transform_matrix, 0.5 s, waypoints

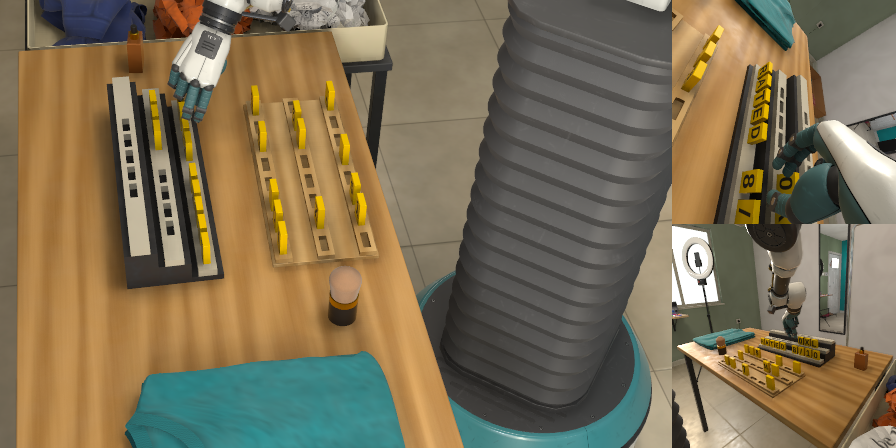R 352 -572 124, 9 -25 -96, 96 29 1, 21, tips 15 28 125, 24 65 125, 7 65 126, -10 40 66, -21 39 60. Base. Camera 1541 267 1322, -64 -30 -71, -48 87 6
matrix: -0.280 0.956 0.088 0.352 0.923 0.293 -0.248 -0.572 -0.263 0.012 -0.965 0.124; gripper: 0.021; thumb: 0.015 0.028 0.125; index: 0.024 0.065 0.125; middle: 0.007 0.065 0.126; ring: -0.010 0.040 0.066; little: -0.021 0.039 0.060
base: 0.000 0.000 0.000

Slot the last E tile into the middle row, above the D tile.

matrix: -0.768 0.605 0.211 0.325 0.585 0.796 -0.152 -0.547 -0.260 0.007 -0.965 0.111; gripper: 0.022
